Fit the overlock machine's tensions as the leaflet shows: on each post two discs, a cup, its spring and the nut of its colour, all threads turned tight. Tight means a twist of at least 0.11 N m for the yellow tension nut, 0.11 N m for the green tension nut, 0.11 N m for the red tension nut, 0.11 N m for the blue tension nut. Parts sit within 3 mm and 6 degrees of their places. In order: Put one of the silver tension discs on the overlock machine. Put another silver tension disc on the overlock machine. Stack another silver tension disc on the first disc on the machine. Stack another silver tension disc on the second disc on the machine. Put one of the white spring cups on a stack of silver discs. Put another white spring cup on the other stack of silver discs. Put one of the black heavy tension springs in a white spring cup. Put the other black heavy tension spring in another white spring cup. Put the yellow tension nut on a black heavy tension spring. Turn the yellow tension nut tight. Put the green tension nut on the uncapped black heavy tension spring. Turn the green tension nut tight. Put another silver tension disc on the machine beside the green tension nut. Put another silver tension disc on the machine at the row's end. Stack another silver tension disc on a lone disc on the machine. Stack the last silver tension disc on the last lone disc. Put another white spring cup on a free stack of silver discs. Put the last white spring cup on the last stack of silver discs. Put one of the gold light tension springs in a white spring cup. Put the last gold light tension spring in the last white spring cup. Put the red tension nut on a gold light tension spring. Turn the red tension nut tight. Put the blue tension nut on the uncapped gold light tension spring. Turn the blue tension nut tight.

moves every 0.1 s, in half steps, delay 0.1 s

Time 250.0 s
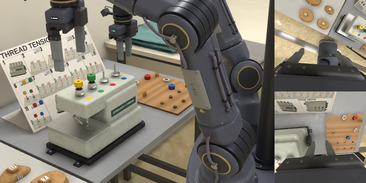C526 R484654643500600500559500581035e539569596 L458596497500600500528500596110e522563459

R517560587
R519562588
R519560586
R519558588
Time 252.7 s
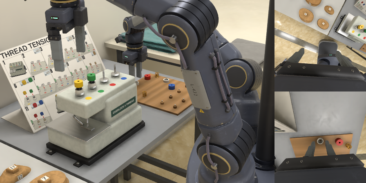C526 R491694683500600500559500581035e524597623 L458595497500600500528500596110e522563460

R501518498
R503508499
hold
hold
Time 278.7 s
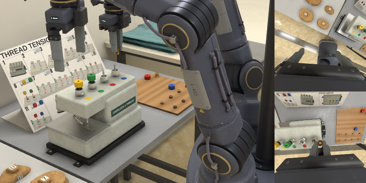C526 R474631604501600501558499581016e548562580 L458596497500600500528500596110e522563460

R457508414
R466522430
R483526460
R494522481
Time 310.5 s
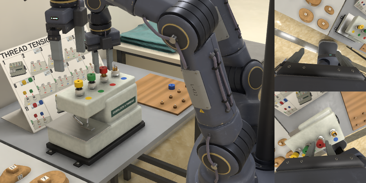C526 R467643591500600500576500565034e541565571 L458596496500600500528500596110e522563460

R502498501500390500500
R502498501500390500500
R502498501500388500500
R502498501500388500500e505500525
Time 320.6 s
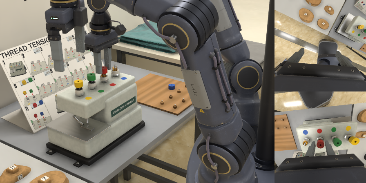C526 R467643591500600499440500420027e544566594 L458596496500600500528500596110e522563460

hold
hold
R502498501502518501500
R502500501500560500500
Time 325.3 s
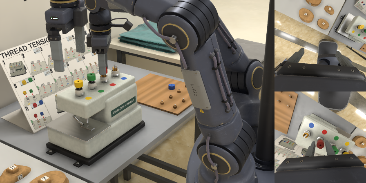C526 R467643591500600500506500400034e532574548 L458596496500600500528500596110e522563460

R502498501500388500500
R502498501500390500500
R502498501500388500500
R502498501500388500500
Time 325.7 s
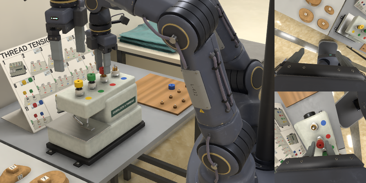C526 R467643591500600500582500442034e536569557 L458596496500600500528500596110e522563460

R502498501500390500500e514488537
R503500499500388500500
R503500499500386500500
R502498501500390500500
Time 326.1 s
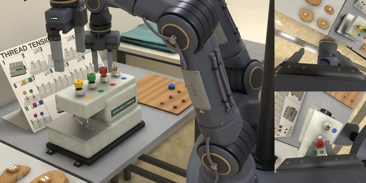C526 R467643591500600500600500509034e539566566 L458596496500600500528500596110e522563460

R502498501500390500500
R502498501500390500500e507494533
R502498501500388500500
R502498501500388500500
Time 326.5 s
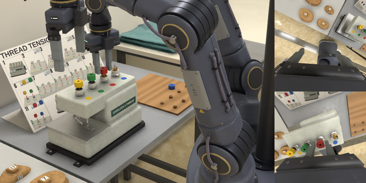C526 R467643591500600500562500578034e541565574 L458596496500600500528500596110e522563460

R502498501500390500500
R503498499500388500500
R503500499500390500500
R504500501500388500500e502502522
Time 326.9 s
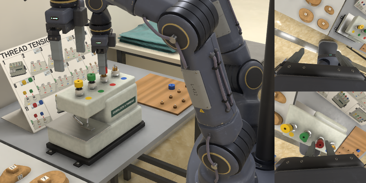C526 R467643591500600500486500599034e543564581 L458596496500600500528500596110e522563459

R504498501500390500500
R503498499500390500500
R502498501502388501500
R502500501502390501500
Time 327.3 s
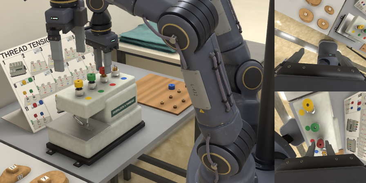C526 R467643591500600500414500550034e543565586 L458596496500600500528500596110e522563460

R503498499500388500500
R503498499500390500500
R502498501500388500500
R502500501500390500500e499504515
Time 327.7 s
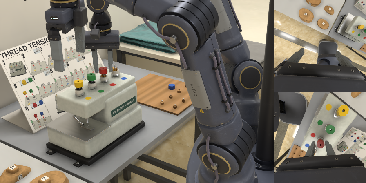C526 R467643591500600500404500473034e544566591 L458596496500600500528500596110e522563460

R500500500500388500500
R501498498500406500500
R502498501500446500500
R502498501499482502500
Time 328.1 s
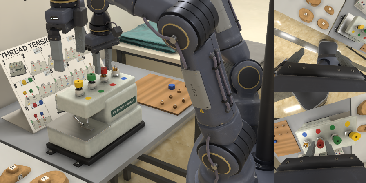C526 R467643591501600500438500422034e544567594 L458596496500600500528500596110e522563460

hold
R503500499500502500484
hold
R502498501500500500500
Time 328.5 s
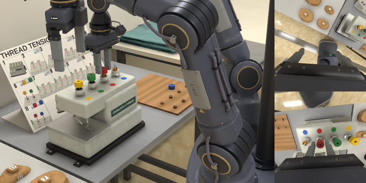C526 R467643591500600500439500420031e544566594 L458596496500600500528500596110e522563460

hold
R502498501500518500500
R502498501500560500500
R502498501500596500490
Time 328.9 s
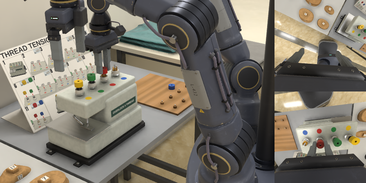C526 R467643591500600500427500432025e544566593 L458596496500600500528500596110e522563460

R502498501500612500500
R502498501500614500500e497494473
R502498501500614500500
R504498501500614500500
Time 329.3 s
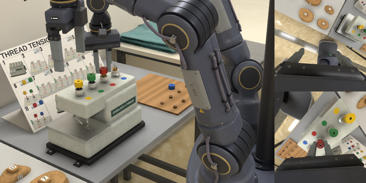C526 R467643591500600500400500497025e543565588 L458596496500600500528500596110e522563459

R504498501500614500500
R504498501500614500500
R504498501500614500500
R504498501500616500500e495498468
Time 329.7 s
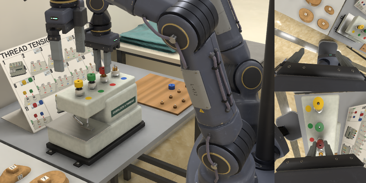C526 R467643591500600500430500572025e543565584 L458596496500600500528500596110e522563459

R504498501500614500500
R504498501500614500500
R504498500498614499500
R504498500498612499500e492502465
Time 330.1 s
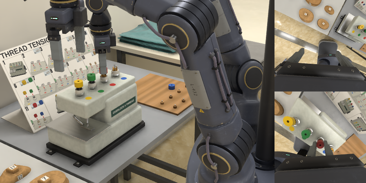C526 R467643591500600500516500599025e542564578 L458596496500600500528500596110e522563459

R504498500500614500500
R504498500500614500500
R504498500500614500500
R504498500498614499500
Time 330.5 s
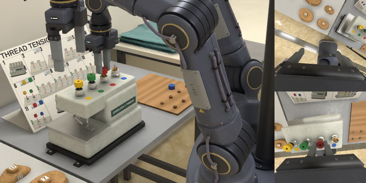C526 R467643591500600500584500555025e541565570 L458596496500600500528500596110e522563459

R504498500498614499500e486510457
R504498500500614500500
R504498500500612500500
R504498500500612500500
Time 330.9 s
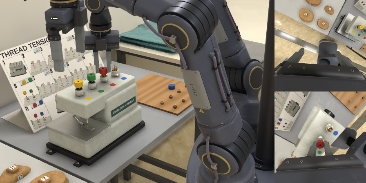C526 R467643591500600500597500476025e538567561 L458596496500600500528500596110e522563459

R503500499500616500500
R503500499500616500500e478524451
R503500499500614500500
R503500499500614500500
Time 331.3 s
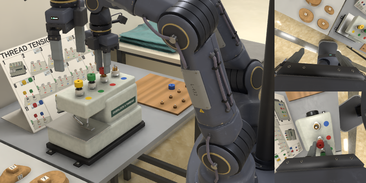C526 R467643591500600500556500417025e534571552 L458596496500600500528500596110e522563460

R502500501500612500500
R502500501498596499500
R502498501500556500500
hold
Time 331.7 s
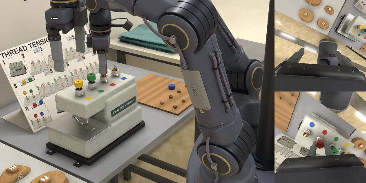C526 R467643591500600500485500401025e531575546 L458596496500600500528500596110e522563460

hold
R502498501500500500510
R502498501500500500508
hold
hold
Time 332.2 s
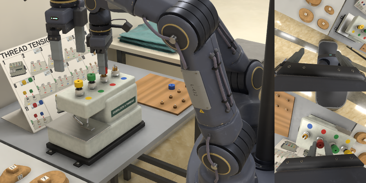C526 R467643591500600500484500401029e531575546 L458596496500600500528500596110e522563460

hold
R504500501
hold
R502500501500488500500
R502498501500470500500e500496504
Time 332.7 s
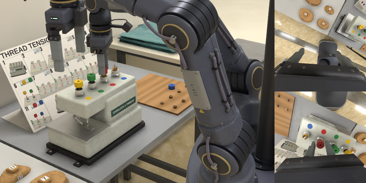C526 R467644591500600500490500401033e531575546 L458596496500600500528500596110e522563460

R502498501500440500500
R503498499500410500500
R504500501500394500500
R502498501500390500500
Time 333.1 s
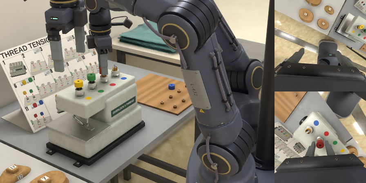C526 R467644591500600500552500415033e534571552 L458596496500600500528500596110e522563459

R502498501500390500500
R502498501500388500500
R502500501500388500500e515486540
R502498501500390500500
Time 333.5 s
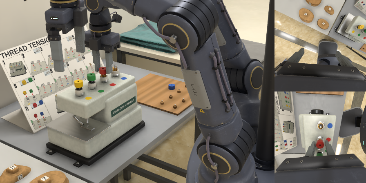C526 R467644591500600500595500470033e538567561 L458596496500600500528500596110e522563459

R503498499500390500500
R502498501499388502500
R502498501500390500500
R502498501500388500500e507496533
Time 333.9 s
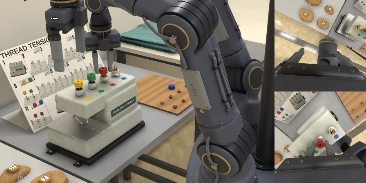C526 R467643591500600500583500556033e540565570 L458596496500600500528500596110e522563460

R503498499500390500500
R503500499500388500500
R502500501500390500500
R502498501500388500500
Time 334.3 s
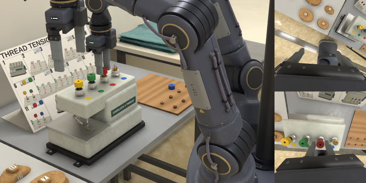C526 R467644591500600500527500596033e542565577 L458596496500600500528500596110e522563460

R502498501500388500500
R503498499500390500500e502500522
R503498499500390500500
R503498499502386501500
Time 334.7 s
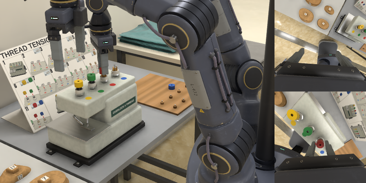C526 R467643591500600500449500586033e543564582 L458596496500600500528500596110e522563459

R502498501500386500500
R502500501500388500500
R502500501500392500500
R502498501500390500500
